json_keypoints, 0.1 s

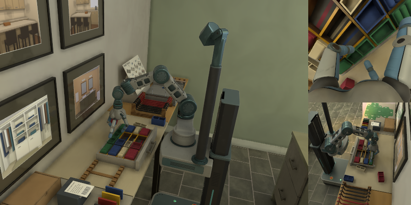R 499 -25 872, 0 1 -100, 100 2 0, 47, tips 0 -33 157, 123 0 138, 0 33 158, -123 0 139. Base. Camera -83 1344 1749, 22 -88 -41, -96 -28 7
{"arm": {"points": [499.1, -25.9, 992.4, 465.2, -26.0, 872.4, 532.6, -24.6, 872.3], "thumb": [0.0, -33.3, 157.2], "index": [123.4, 0.0, 138.4], "middle": [0.0, 33.2, 157.6], "ring": [-123.4, 0.0, 138.7]}, "base": [0.0, 0.0, 0.000]}

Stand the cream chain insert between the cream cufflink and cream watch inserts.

{"arm": {"points": [499.1, -25.9, 992.2, 466.3, -25.9, 872.3, 531.5, -24.6, 872.2], "thumb": [0.0, -29.3, 158.2], "index": [119.4, 0.0, 142.3], "middle": [0.0, 33.1, 158.6], "ring": [-119.6, 0.0, 141.5]}}
